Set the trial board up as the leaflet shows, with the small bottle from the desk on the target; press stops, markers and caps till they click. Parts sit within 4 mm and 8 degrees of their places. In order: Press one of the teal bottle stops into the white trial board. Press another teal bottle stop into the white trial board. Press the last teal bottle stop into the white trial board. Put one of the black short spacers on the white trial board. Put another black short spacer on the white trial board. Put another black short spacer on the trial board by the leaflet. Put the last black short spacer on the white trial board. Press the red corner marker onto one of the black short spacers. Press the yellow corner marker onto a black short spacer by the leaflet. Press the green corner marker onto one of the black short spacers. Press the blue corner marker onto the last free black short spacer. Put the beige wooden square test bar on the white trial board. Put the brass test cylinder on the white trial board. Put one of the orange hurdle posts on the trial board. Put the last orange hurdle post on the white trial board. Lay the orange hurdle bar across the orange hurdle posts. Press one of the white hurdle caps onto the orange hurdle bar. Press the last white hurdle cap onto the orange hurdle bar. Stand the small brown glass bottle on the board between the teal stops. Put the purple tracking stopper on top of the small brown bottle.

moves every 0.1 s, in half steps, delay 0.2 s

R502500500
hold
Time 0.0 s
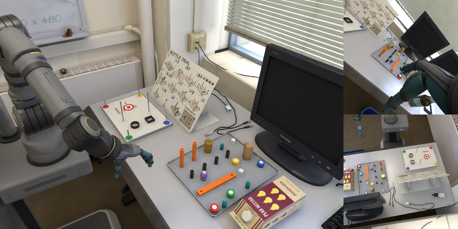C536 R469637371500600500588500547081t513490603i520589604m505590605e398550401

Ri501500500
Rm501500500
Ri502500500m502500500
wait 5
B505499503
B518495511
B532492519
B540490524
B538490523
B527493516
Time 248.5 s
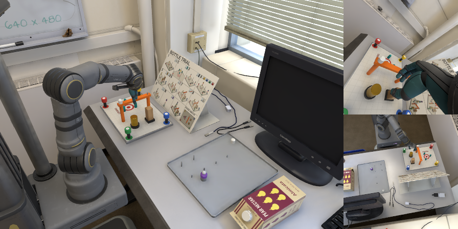C536 R457658493500600500494500600028t513519604i520559605m505559605e423587403

R617522456500544500500
R619520458498542500500
R618520460499542498500e515512549
R620518462500544498500
R619520464500544498500
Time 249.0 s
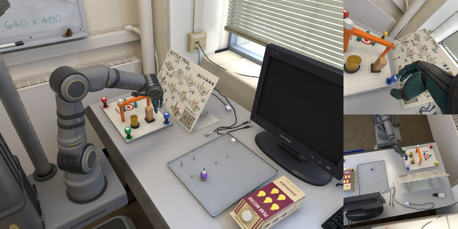C536 R485663482499600500529500596028t513519604i520559605m505559605e426587408

R621522465500544500500
R620524469500542500500
R620526471500542498500
R621528473500542498500
R621530475500542498500
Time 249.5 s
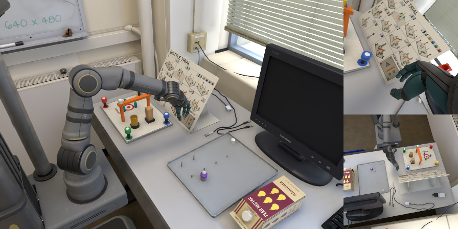C536 R513668473499600500560500580028t513519604i520559605m505559605e433593422

R620534479500542498500
R620536481500542498500
R619538483500542498500e571588546
R619538485500540498500
R616540488500540498500
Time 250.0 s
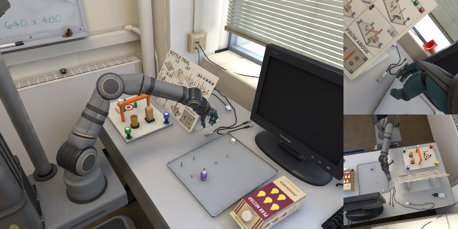C536 R541676467499600500584501555028t513519604i520559605m505559605e448607434

R608542488500536498500
R578546494500528498500
R546544496502516499500
R520528501502508499500
R508512500
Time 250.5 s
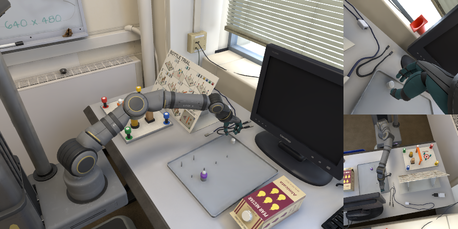C536 R566685464499600499596501528028t513519604i520559605m505559605e466631437

hold
hold
hold
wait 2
R498508500
R498520501
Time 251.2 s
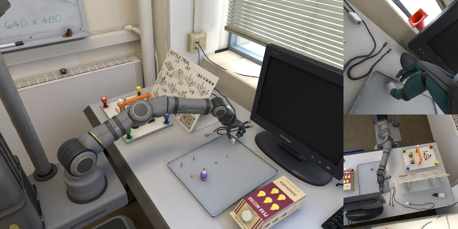C536 R569689464500600500597500524028t513519604i520559605m505559605e468635436

R498526501
R498526501t500502500i500498500m500498500
R500518500t500505500i500496500m500496500
R500512500i500496500
R500506498t500504500i500496500m500496500
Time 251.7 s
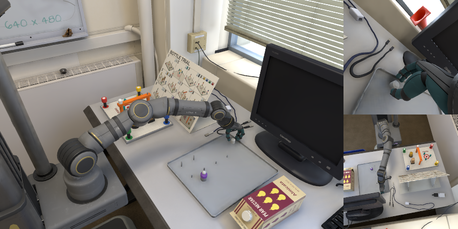C536 R568694464500600500597500524026t513520604i520558605m505558605e468636437

Rt500504500i500496500m500496500
Ri500496500m500496500
Rt500505499i499497500
Rt502519493i498491497m500492496
R500496500t504531485i497485494m499486493
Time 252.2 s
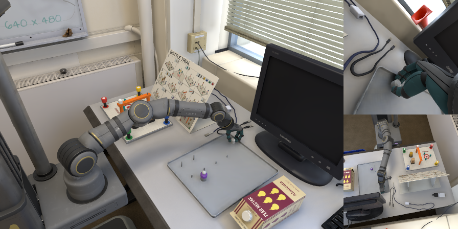C536 R568695464500600500597500524016t513525604i520553605m505553605e468637437

R496476499
R487454501500498500500t503528487i498485494m499486494
R462434503500488500500t502526488
R436428510500478500500t502525489m501487494e441416517
R413428512500472500500t501521491i498488495m501489495
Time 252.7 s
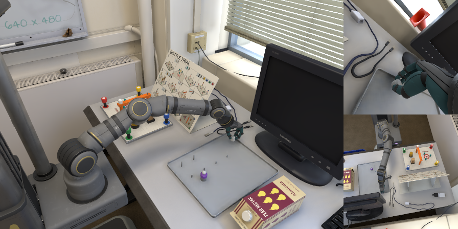C536 R567690464500600500597500525011t514528603i520552605m504552604e467634437

R400434514498470500500t501518493i498490496m501492496
R394440516500466502500t500515495i498492497m500493497
R392444522500464502500t500512496i498493498m500494497
R393446526500464502500t500511496i498494498
R392450532498464501500
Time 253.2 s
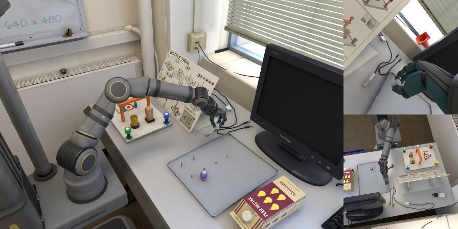C536 R546674468501600501588499547012t513527604i521552605m505552605e451612438

R391456536498462501500t500513496i498493498
R391464542500460502500t501518494i498491497m500491497
R392472549500460502500t501523491i498488496m500489496
R393480553500460502500e458472468
R396486560500460502500t501522491m500489495e465480475
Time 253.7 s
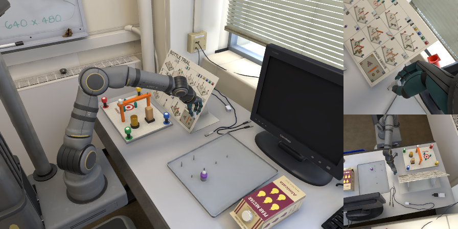C536 R520664476501600500570499572012t513527604i520552605m505552605e435597429

R399488565500460502500t501519492i498490496m500490495e472486481
R402488569500460502500t501517494i498492497m500491496e478492489
R405486574500460502500t501514496i498493498m499493497
R410484577500460500500t501513496i498494498
R413484582500460500500t501512496m499494497
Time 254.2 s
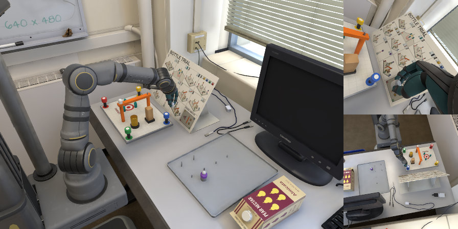C536 R496661491500600500543500590012t512527604i520551605m506552605e427592423

R416486585502460500500t501510497i499495499m500495498
R421488590501462502500
R428488590501464502500t501512497i499494498m500494498
R433492585500466502500t501512496
R450506564500474500500
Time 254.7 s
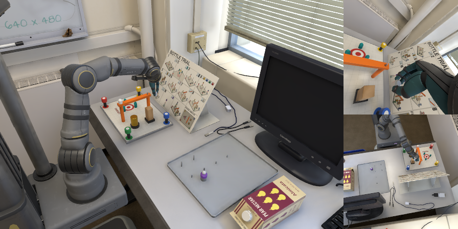C536 R476657512500600500512500599013t513526604i520552606m505552605e425594427

R470518540502484500500t501511497i499495498m500495498
R488518518502492500500e496512516
Rt501512496i499494498m500494497
Rt501513496i499493498m500493497
hold
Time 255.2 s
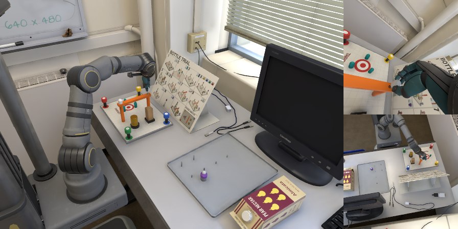C536 R467660523500600500496500600013t513527604i520552605m505552605e425599435

Rt501514495
hold
hold
hold
hold
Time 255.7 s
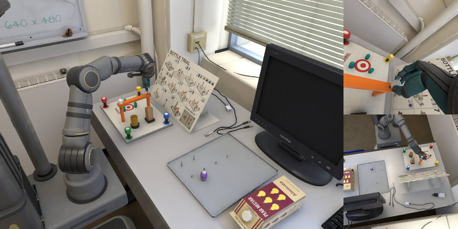C536 R467660523500600500496500600012t513527604i520552605m505552605e425599436

hold
hold
R502504499
R503510497
R503516497
R502516499
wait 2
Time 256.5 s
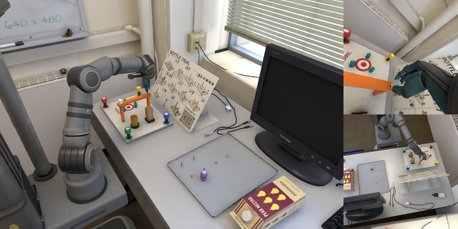C536 R467662523500600500496500600012t513527604i520552605m505552605e425599436

R500500498
hold
hold
hold
R502498499
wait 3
R502504500t501522492i498489496m500489495
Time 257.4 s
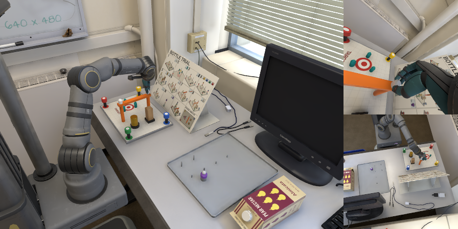C536 R467663523500600500496500600012t513527604i520552605m505552605e425599436

R502508500t503529486i497485493m500485492
R502514500i497484493
R502518499t503530485m499485492
R502524499
R502530499
R502528500
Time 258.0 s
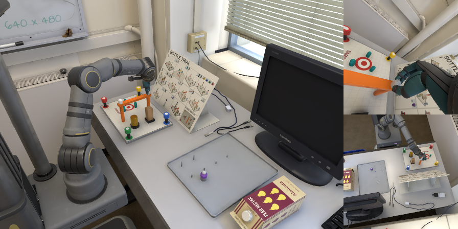C536 R467664523500600500496500600012t513527604i519551605m506551604e425600436

Rt504531485i498485494m499486494
hold
R504524499
hold
R504522499
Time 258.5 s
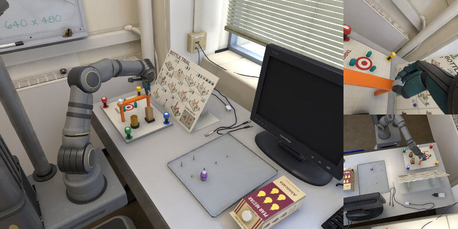C536 R467666523500600501496499600010t513527604i520550604m503550603e426600437

R502512499
R502502499
R502494500
R504488501
R502488500
hold
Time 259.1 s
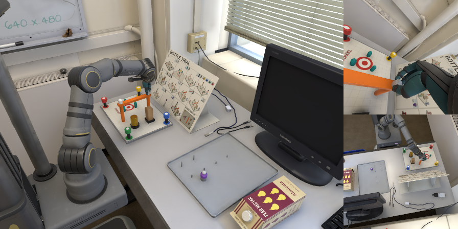C536 R467665523500600500496500600010t513528604i520550605m503550604e425600436

R502490500
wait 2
R502494500t502516494i498492497m501493497
R502496500t499500500i500499500m500499500
Rt500499500i500501500m500501500
Rt500499500i500502500m500502500
Rt500499500i500502500m500503500
Rt500499500i500503500m500503500
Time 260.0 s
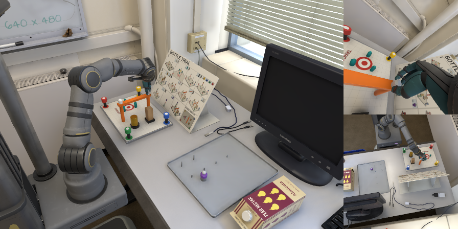C536 R467665523500600500496500600015t513525604i520553605m502551605e426600436

Rt500494499i500507500m500507500
Rt499494499i500506500m502506500
Rt499496500i500503500
R500496498
R503478495m501501500
R508456485500502500500t500497500i500503500m501504500
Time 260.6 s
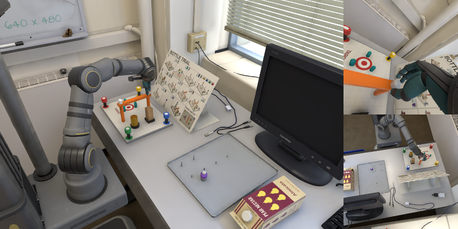C536 R467665523500600500496500600027t513519604i520559605m504558605e426600436

R523448456500514500500t500492500i500509500m501509500
R538454427500526500500
R550466403500534500500
R554474393500536500500
R555478388500536500500
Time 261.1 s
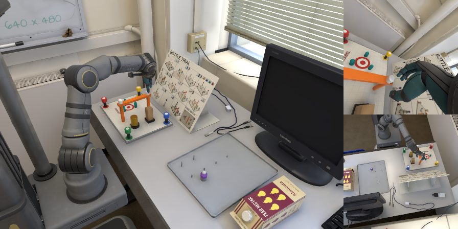C536 R471656517500600500504500600040t512513604i520566605m505566605e424595430

R555478388498536501500
R555480388498536501500
R553480387498536500500
R553480387498538500500
R551478387498538500500
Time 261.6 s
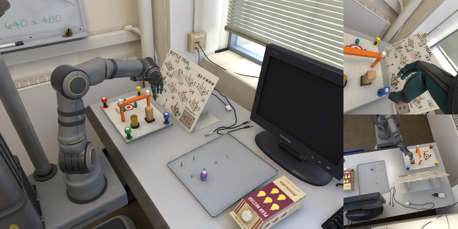C536 R483651491500600501533500594044t512511604i520568605m505568605e424588410

R553478387498538500500e504502413
R552478385500536500500e498506421
R550480384500536502500e489508434
R550480384498538500500e479508448
R547480386498538500500
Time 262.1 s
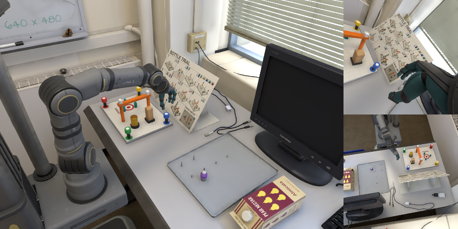C536 R494646465500600501559499581044t512511604i520568605m505568605e424587389

R547480386498538500500
R546482383498538500500
R546482383498538500500
R544484383498538500500
R542484384498536501500
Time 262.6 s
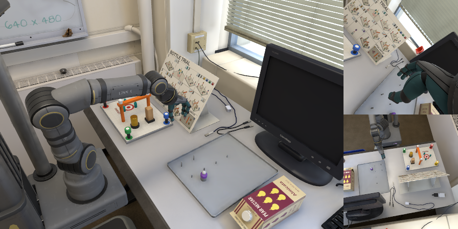C536 R505642437500600501581499559044t512511604i520568605m505568605e419589378

R542484384498536501500e491502496
R542486382498538500500
R542488382500538500500
R540490382500538500500
R538488384498536500500
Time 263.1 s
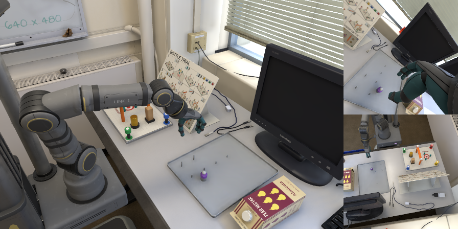C536 R515638410500600501595500532044t512511604i520568605m505568605e416590377

R536490381498536500500
R536492381498538500500e527492525
R536494381498538500500e538494531
R536492383498538500500e542498514
R534490383498536500500e541508481
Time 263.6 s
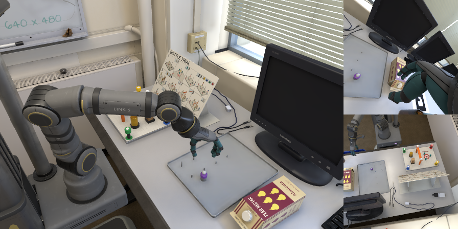C536 R523636382500600501600500503044t512511604i520568605m505568605e419588381

R534494381498536500500
R535500379500538500500
R534504381498538500500
R532504382498538500500
R529504384498536500500
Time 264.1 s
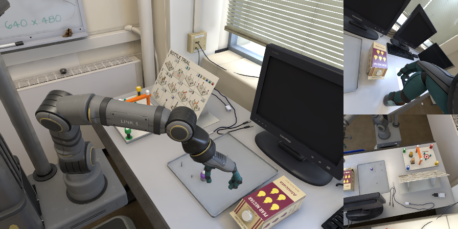C536 R530634353500600501596501473044t512511604i520568605m505568605e429591376

R528506391498534500500
R521516419498526500500
R516524450498516500500
R509520478499508498500
R504510493
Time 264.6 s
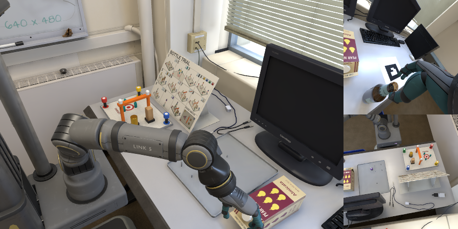C536 R536635327499600501585501447044t512511604i520568605m505568605e440599365

hold
hold
hold
hold
hold
hold
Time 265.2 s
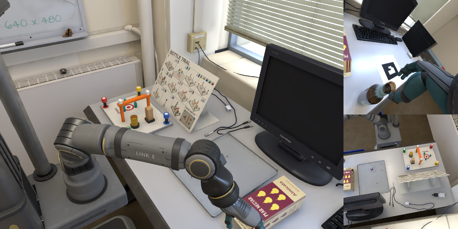C536 R537638324500600500583500444044t512511604i520568605m505568605e441600364

hold
R501500502
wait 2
R499516506
R496534507
R497546505
R499544504t500503500i500497500m500498500
R501532502t500506500i500495500m500495500
R502518500
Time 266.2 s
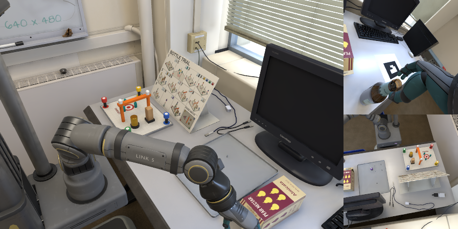C536 R537644325500600500583500444044t512511604i520568605m505568605e439600364

Rt500505500i500495500m500495500
Rt500504500i500495500m500496500
R500500502t500504500i500495500m500496500
Rt500504500i500495500m500496500
Rt500504500i500495500m500496500
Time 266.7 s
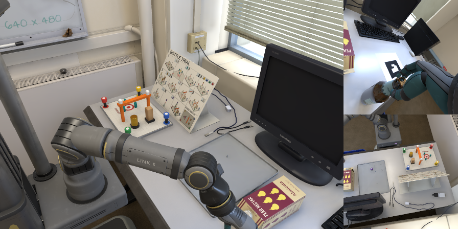C536 R537648325500600500583500444030t513518604i520560605m505561605e439600363

Rt500504500i500495500m500496500
Rt500499500i499500500m500495500
Rt500503499i499499499m500499499
R501494502t501508498i499497499m500498499
R501486506t501511498i500496499
R498474516500498500500t500508498
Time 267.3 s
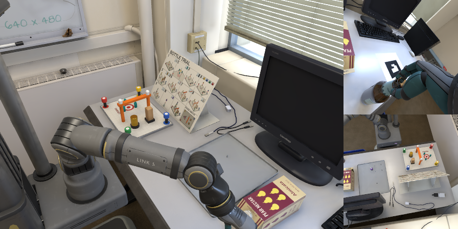C536 R537647325500600500583500444025t513520604i520556605m505557605e439600363

R493466529500494500500m500497499
R489460549500488500500i499495499m500496499
R486460567500484502500t501508498
R483466582500480502500t501510498i499495499m500495498
R480474594500478500500i499495499
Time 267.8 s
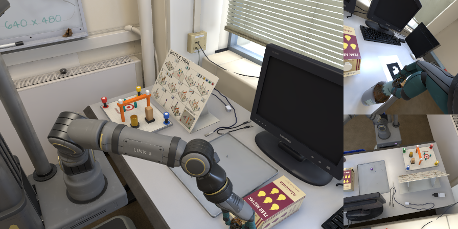C536 R535641332501600500586500449023t512521604i520556605m506557605e437598366

R477478599500476500500t501511498i499494499
R474480601502476500500
R474480601502476500500
R474482601502476500500
R476484595500478502500
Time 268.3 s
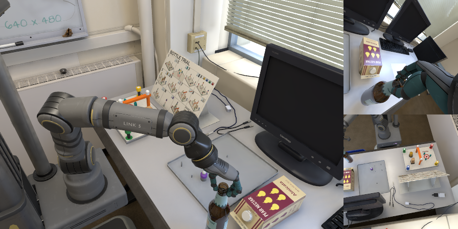C536 R530635354501600500594499465022t512522604i520556606m506557605e429591376

R477488589501480502500
R475488589501478502500
R470482592502478500500
R467478597500476500500
R466478599500476500500
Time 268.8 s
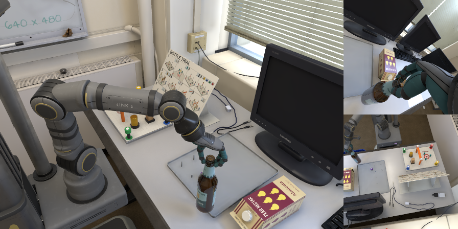C536 R524633376500600500598500482022t512522604i520556606m506557605e421587386

R467480597502476500500
R467482597502476500500
R465482597502476500500
R465482597500476500500e493506484
R463482596502476500500
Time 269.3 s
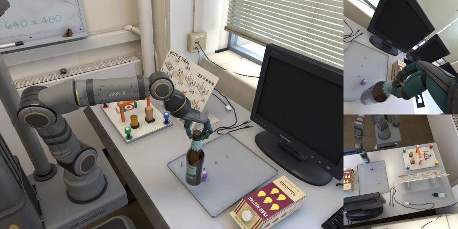C536 R516628399500600500600500501022t512522604i520556606m506557605e414589380

R463482596502474500500
R461484596501474502500
R459482595500476502500t502510497
R459482595500476500500
R460482593500476500500
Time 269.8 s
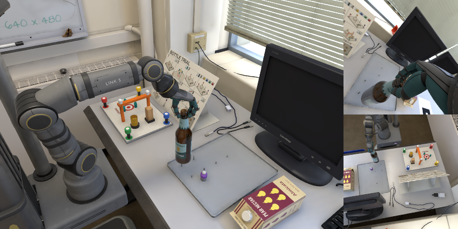C536 R507624421500600500598500521022t512522604i520556606m506557605e413589378

R458484593502476500500
R456484592502476500500
R456482592502476500500
R454482592500476500500
R454482592500476500500
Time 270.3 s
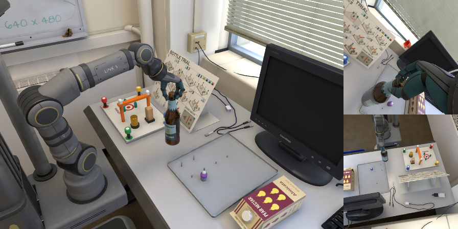C536 R497621444500600500592500540022t513522604i520556606m506557605e415589381

R452482589500476500500
R452482589500476500500
R450482589502476500500
R450482589502476500500
R448480589502474500500
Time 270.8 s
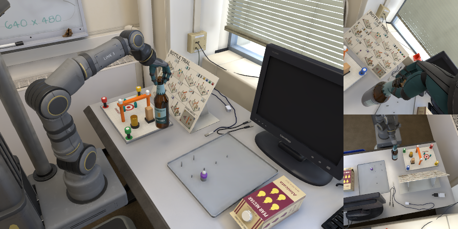C536 R486617465501600500582500557022t513522604i520556606m506557605e418587387

R449480587500476500500
R447478586500476500500
R447476584500476502500
R447474584502476500500
R446472582502476500500
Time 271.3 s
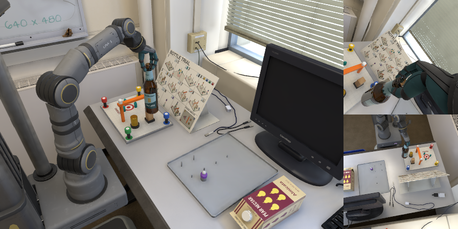C536 R473612486500600500569500572022t513522604i520556606m506557605e420586398

R444470581502476500500
R444474581500476500500
R444480581500478500500
R444492579502478500500
R445506577502478500500e496522563
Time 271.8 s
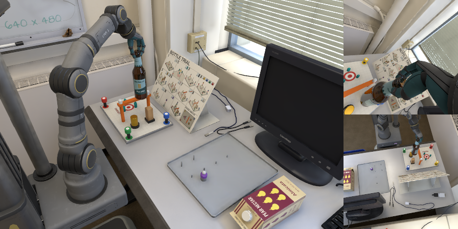C536 R460606506500600499554500584022t513522604i520556606m506557605e423588413

R446524572502478500500e492522553
R447540570500478500500
R450554564502480500500
R455564559502482500500
R459570550502484500500
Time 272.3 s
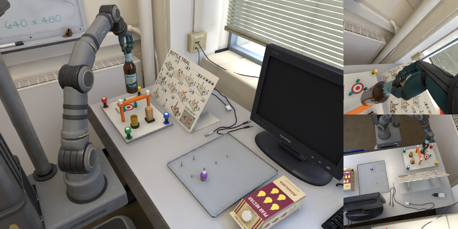C536 R447611524500600499538500592022t513522604i520556606m506557605e422594427

R468572542500488500500
R477568529500492500500
R486558517500494500500
R492542508
R497526503
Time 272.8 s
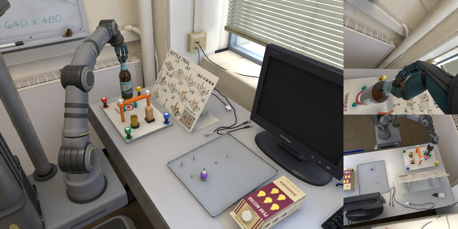C536 R438628535500600500528500596022t513522604i520556606m506557605e421597433

R500514500
hold
hold
hold
hold
